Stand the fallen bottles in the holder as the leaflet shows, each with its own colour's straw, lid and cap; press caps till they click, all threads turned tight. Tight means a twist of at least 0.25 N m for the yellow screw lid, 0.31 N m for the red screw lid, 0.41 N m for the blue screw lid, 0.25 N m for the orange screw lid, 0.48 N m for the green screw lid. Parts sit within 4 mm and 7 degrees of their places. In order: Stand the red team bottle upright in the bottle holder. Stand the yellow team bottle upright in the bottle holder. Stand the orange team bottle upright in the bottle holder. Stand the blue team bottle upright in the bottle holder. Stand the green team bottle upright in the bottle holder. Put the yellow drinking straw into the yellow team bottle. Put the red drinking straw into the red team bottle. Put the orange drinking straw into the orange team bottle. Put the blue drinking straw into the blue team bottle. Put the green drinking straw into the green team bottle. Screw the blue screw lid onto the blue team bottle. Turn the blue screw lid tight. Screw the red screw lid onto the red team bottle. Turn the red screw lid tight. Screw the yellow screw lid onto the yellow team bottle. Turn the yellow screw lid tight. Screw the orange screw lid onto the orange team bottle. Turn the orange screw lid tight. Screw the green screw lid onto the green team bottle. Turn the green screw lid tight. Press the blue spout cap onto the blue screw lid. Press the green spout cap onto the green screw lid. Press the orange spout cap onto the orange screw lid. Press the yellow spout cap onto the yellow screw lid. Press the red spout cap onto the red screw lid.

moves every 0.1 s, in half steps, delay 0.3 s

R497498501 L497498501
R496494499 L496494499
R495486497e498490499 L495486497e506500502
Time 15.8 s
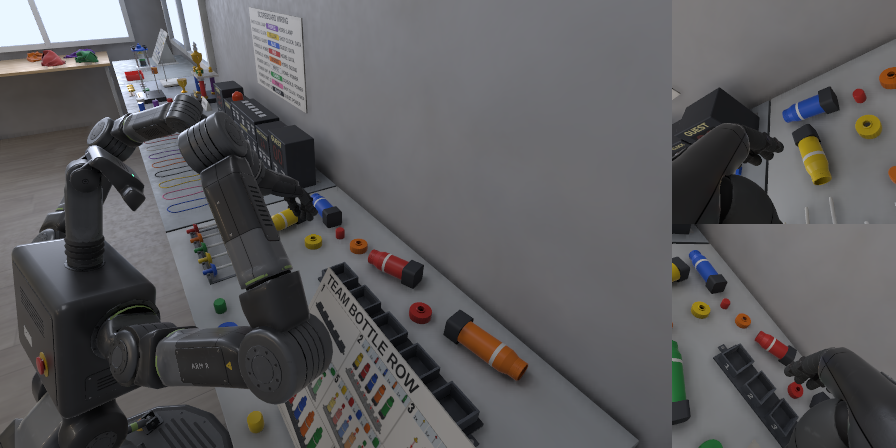C534 R473599398500600500567500575096t515488623i521606624m504606625r487607622l472604602e484605330 L433619489500600500433500425096t515512623i521394624m504394625r487393622l472396602e347597501

R493476495501500498500e498480496 L495474497501500498500e506496502
R493466495e496470495 L495464497e506488499
R492460497e495464497 L494460498e503478495
R496452499e497460501 L496454499e505472493
R497446501501500498500e498452503 L497446498e502464490
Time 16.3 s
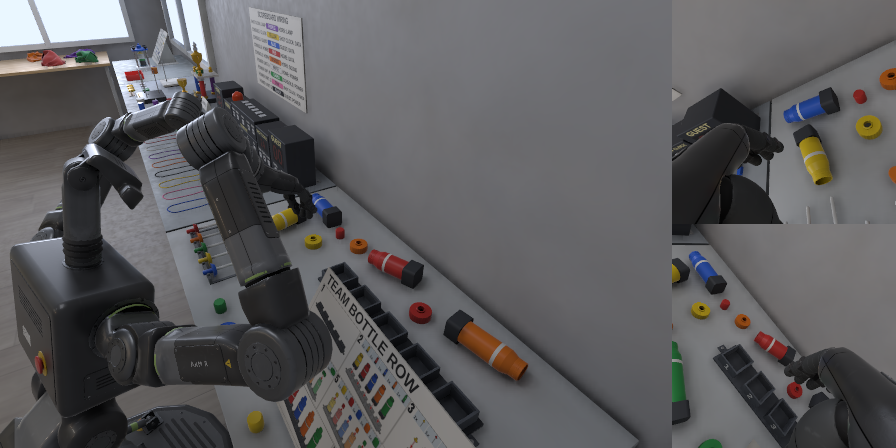C534 R473597397500600500567500575096t515488623i521606624m504606625r487607622l472604602e483603330 L433617489500600500433500425096t515512623i521394624m504394625r487393622l472396602e348596501

R496438499e497448505 L497438498501500498500e505460486
R496442499e493450503 L496442499e502460487
R496452499e494456501 L497452501e501464488
R499458502e495460497 L499458502e500464490
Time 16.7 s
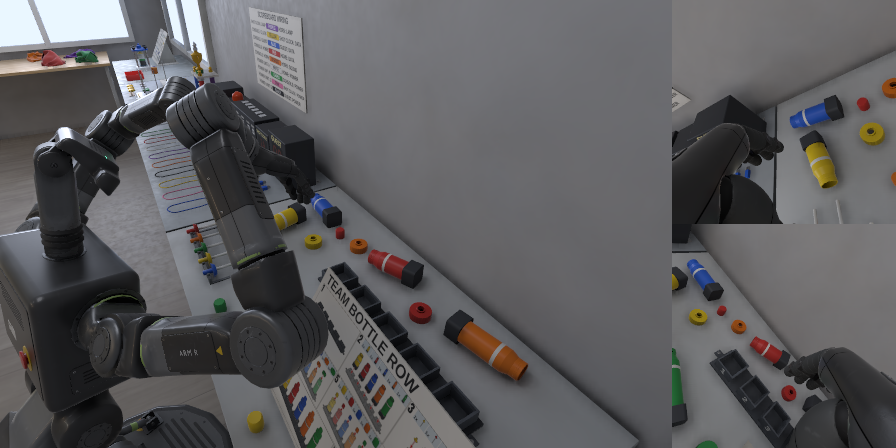C534 R473588397500600501567499575096t515488623i521606624m504606625r487607622l472604602e482595329 L432607488501600500433501425096t515512623i521394624m504394625r487393622l472396602e349590499

R497454501e495456497 L500454500e499460487
R497452501e495454497 L497452501e498460489
R496450499e494454498 L496452499e498460489
R497450501e494452498 L496450499e499460487
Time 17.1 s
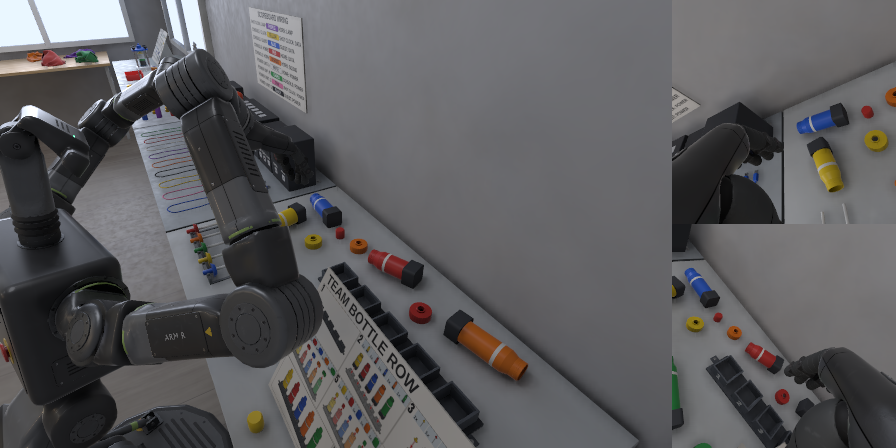C534 R472578397501600501567499575096t515488623i521606624m504606625r487607622l472604602e481586330 L432597488501600501433501425096t515512623i521394624m504394625r487393622l472396602e349583497

R497454501e493456495 L497454501e500460490
R499452502e494454498 L499454502e501460488
R497454501e494456498 L499456502e500460490
R497452501e494456501 L497454501500500500500e502462490
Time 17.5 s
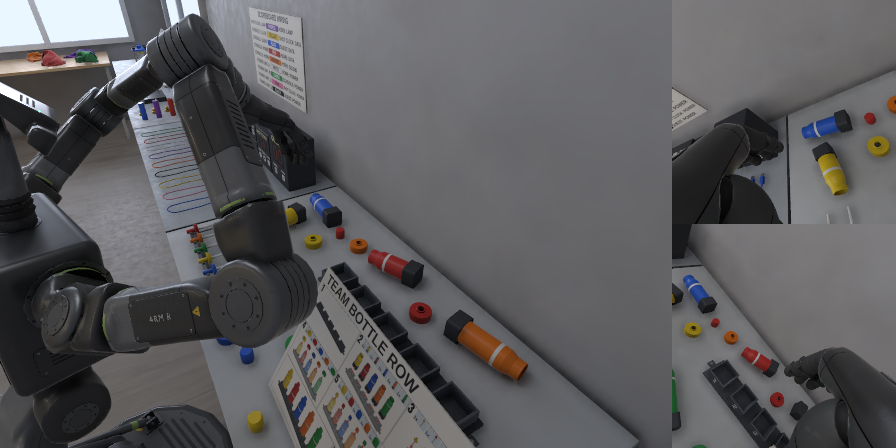C534 R472569396501600501567499575096t515488623i521606624m504606625r487607622l472604602e480577329 L432588488501600501433501425096t515512623i521394624m504394625r487393622l472396602e348575494

R497454501e494458501 L497454501e501462491
R497454501e494458501 L497456501e501462491
R497460501500500500500e497462498 L497462501e500466493
R497458501e497460501 L496458502e502466494
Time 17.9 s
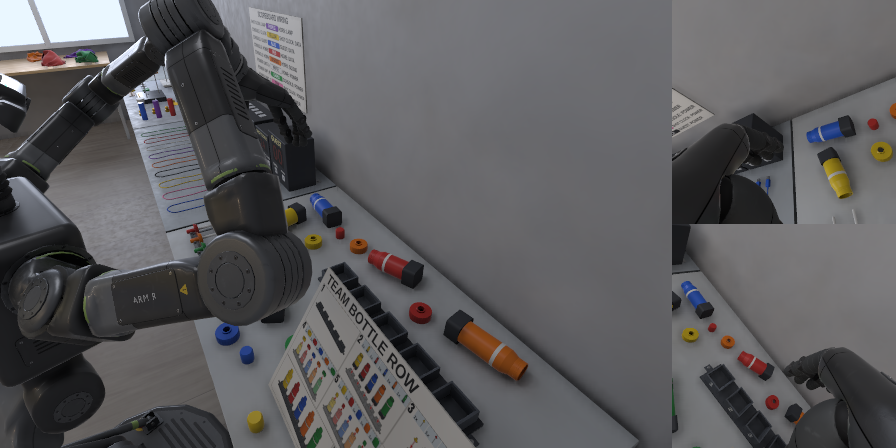C534 R473560397501600501567499575096t515488623i521606624m504606625r487607622l472604602e479568329 L433579488501600501433501425096t515512623i521394624m504394625r487393622l472396602e348567492

R496454502e497456501 L497454501e502462494
R496450502e496452502 L497450501500500500500e503458492
R497450501e496454502 L497454501e503460492
R497452501500500500500e498458503 L497454501e505464493
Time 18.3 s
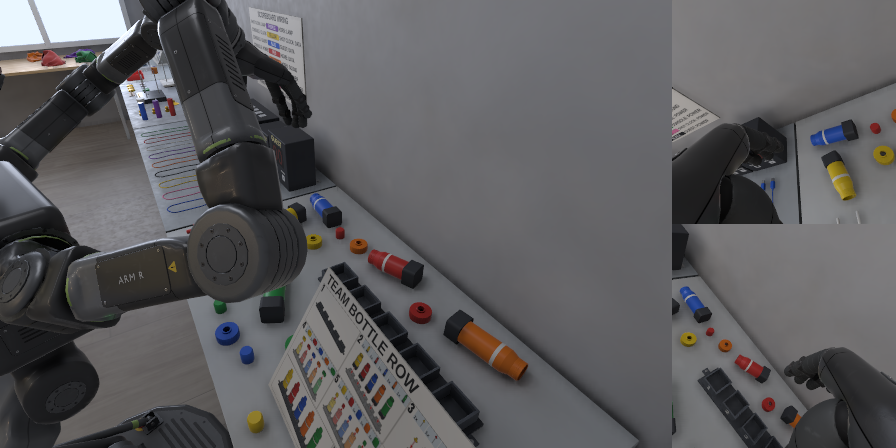C534 R473552397500600501567499575096t515488623i521606624m504606625r487607622l472604602e478560329 L433571488501600501433501425096t515512623i521394624m504394625r487393622l472396602e349560491

R497456501e498460503 L497458501e503466495
R496458502e499460502 L497458501e503468495
R497458501e501460503 L496458502e504468498
R497456501e499458504 L496456502e507466497
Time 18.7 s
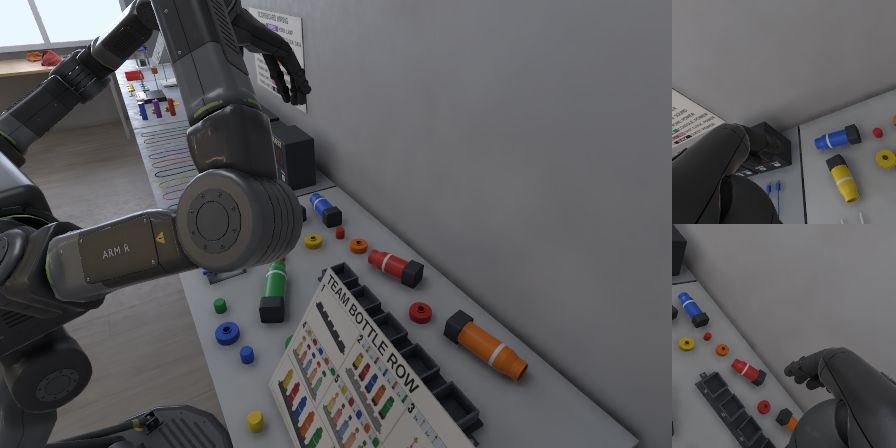C534 R473542397500600501567499575096t515488623i521606624m504606625r487607622l472604602e477551329 L433562488500600501433501425096t515512623i521394624m504394625r487393622l472396602e349552489

R497454501500500500500e499456504 L497454501e507464497
R496456502e499456502 L497458501499500502500e508468498
R496460502e499456497 L497460501e507472500
R497468501e501464496 L496468499e506480502
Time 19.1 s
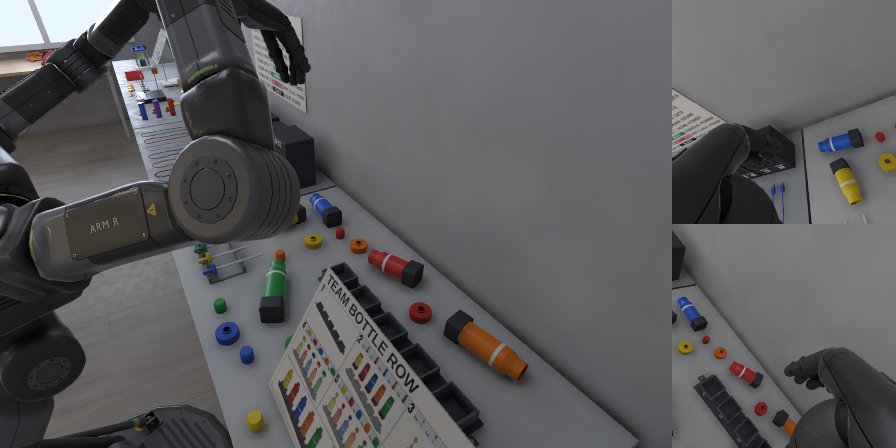C534 R473534397500600501567499575096t515488623i521606624m504606625r487607622l472604602e477543330 L433554489501600501434501425096t515512623i521394624m504394625r487393622l472396602e350545489

R497478501e499476497 L496478499e506492502
R496486499 L496488499e507504500
hold
hold
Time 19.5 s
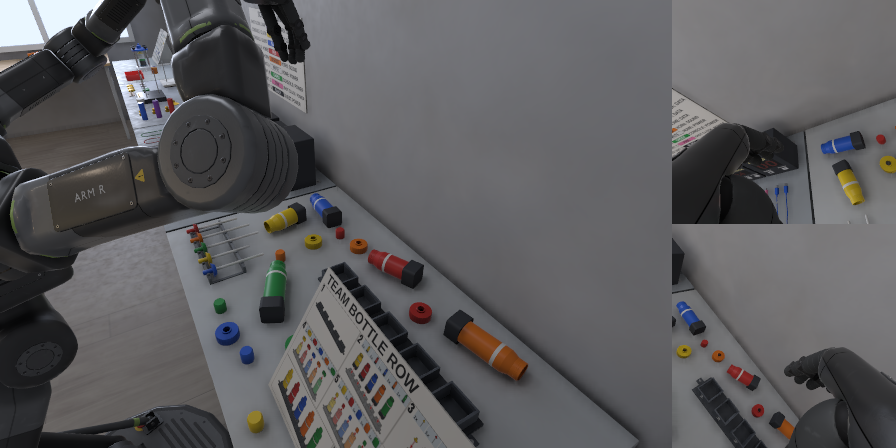C534 R473527398500600501567500575096t515488623i521606624m504606625r487607622l472604602e477535329 L433547489500600500433500425096t515512623i521394624m504394625r487393622l472396602e352540488

L496498499
hold
hold
B501500499
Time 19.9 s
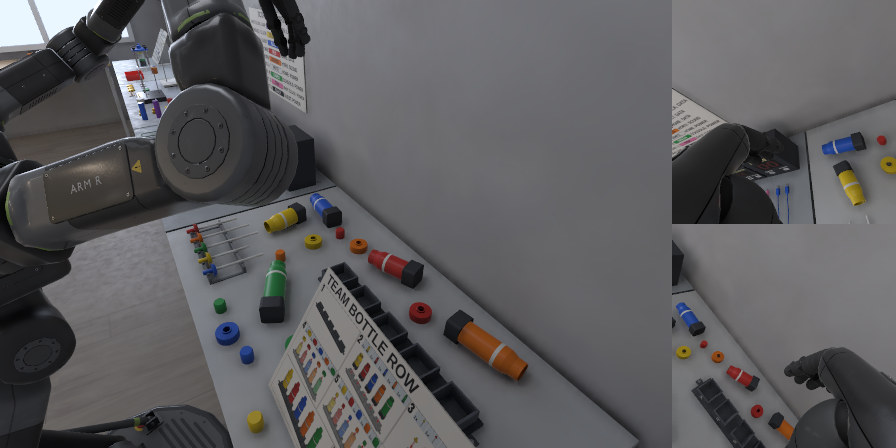C534 R473526398500600501567500575096t515488623i521606624m504606625r487607622l472604602e477534329 L433546489500600500434500425096t515512623i521394624m504394625r487393622l472396602e353540488

B506497494
B516492485
B528486474
R511504502499500502500 B539481464
B547476457
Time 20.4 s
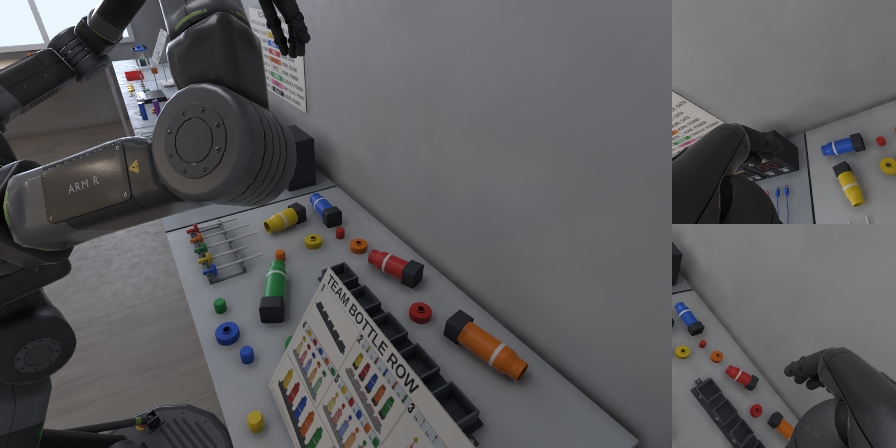C534 R474525397500600501567499574096t515488623i521606624m504606625r487607622l472604602e478534329 L435545489500600500433500426096t515512623i521394624m504394625r487393622l472396602e354540489

B552473452
R505498498 L504498497500500500500 B555471449
B556471447
B553472449
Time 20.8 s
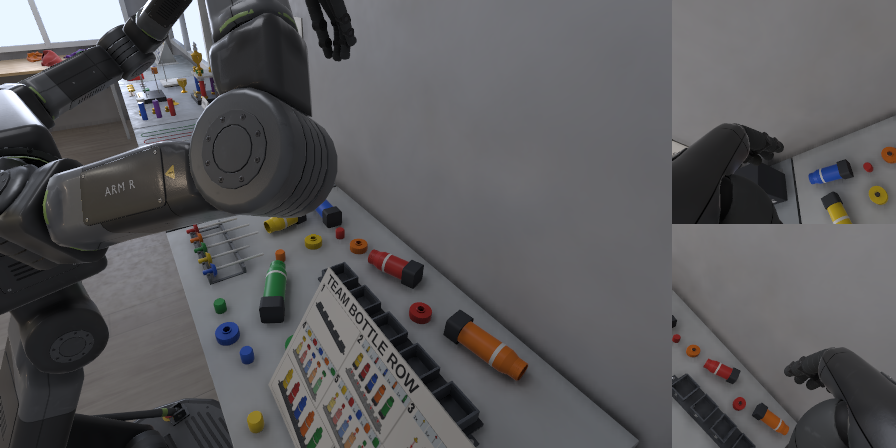C534 R493526391500600500575500566096t515488623i521606624m504606625r487607622l472604602e488534324 L464546487500600500425500433096t515512623i521394624m504394625r487393622l472396602e380540494

B548475454
L492496499 B543478460
B535483467
B524488477
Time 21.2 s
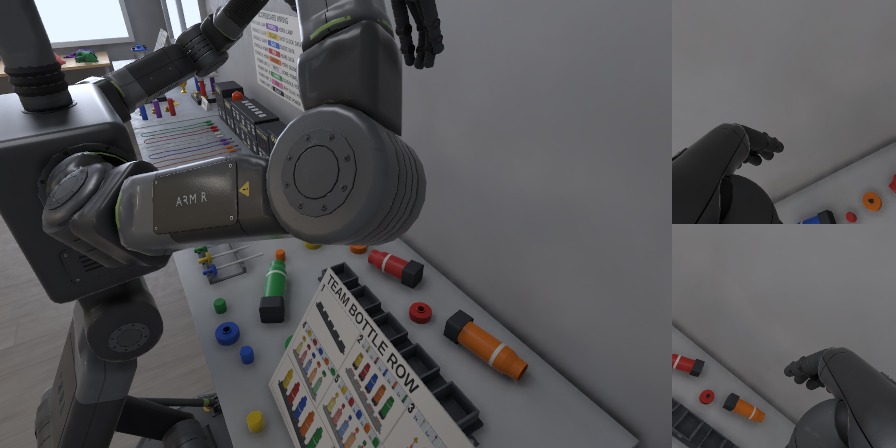C534 R519526379500600500584500555096t515488623i521606624m504606625r487607622l472604602e502534313 L504546478500600500416500445096t515512623i521394624m504394625r487393622l472396602e421540498

B512494488
hold
hold
R491496502
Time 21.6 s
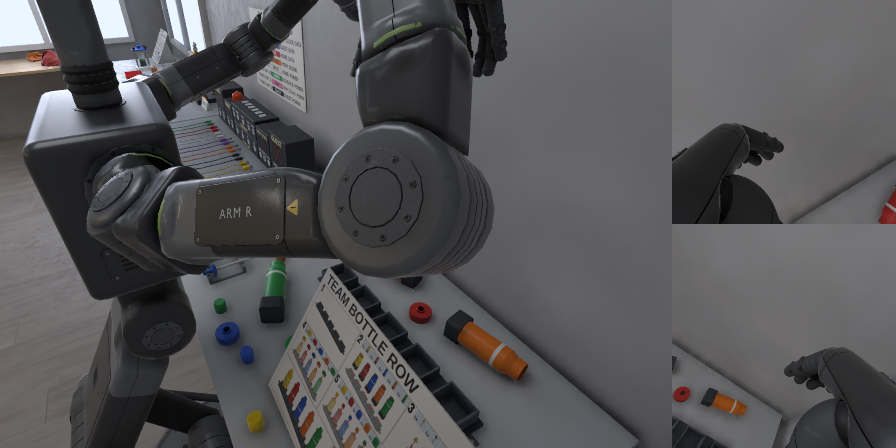C534 R532526370499600500588500547096t515488623i521606624m504606625r487607622l472604602e511533305 L526546470500600500412500453096t515512623i521394624m504394625r487393622l472396602e447540498

hold
hold
hold
hold
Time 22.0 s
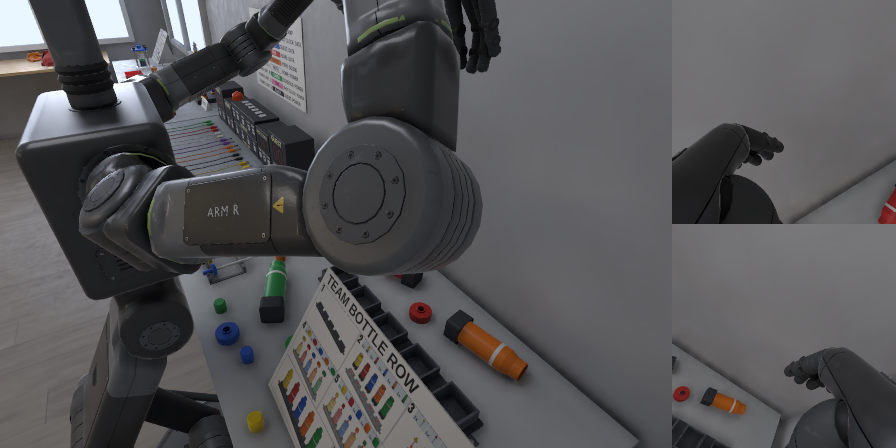C534 R530525370500600500588499547096t515488623i521606624m504606625r487607622l472604602e511533305 L524545470501600500412501453096t515512623i521394624m504394625r487393622l472396602e449540498

hold
hold
hold
hold
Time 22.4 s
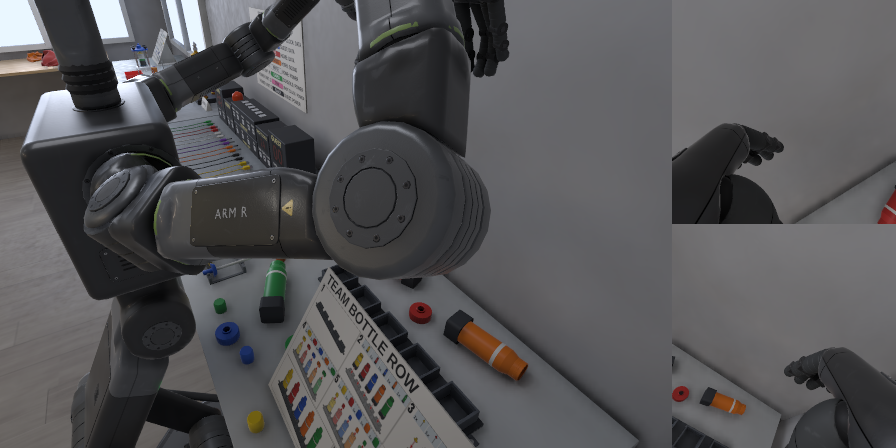C534 R532526370500600500588500547096t515488623i521606624m504606625r487607622l472604602e512534305 L526546470500600500412500453096t515512623i521394624m504394625r487393622l472396602e449540497

E507510
E523534
E542563
E553580
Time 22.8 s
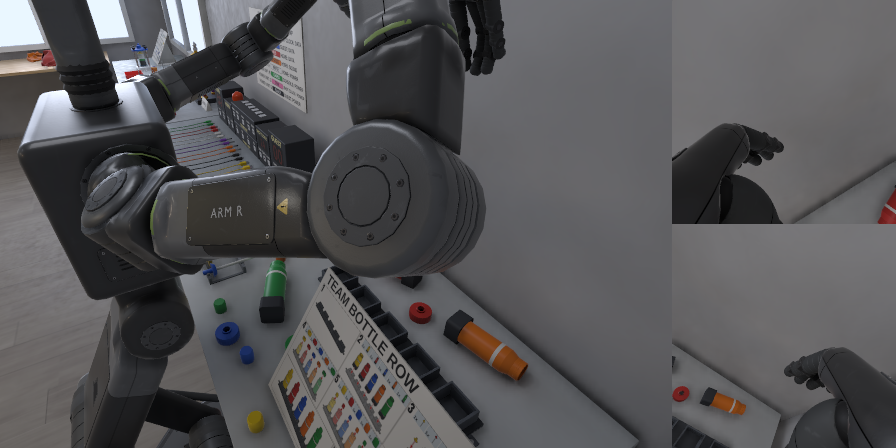C534 R531526370500600500588500547096t515488623i521606624m504606625r487607622l472604602e511534305 L525545470500600500412500453096t515512623i521394624m504394625r487393622l472396602e449540497

E549573
E532548
hold
hold
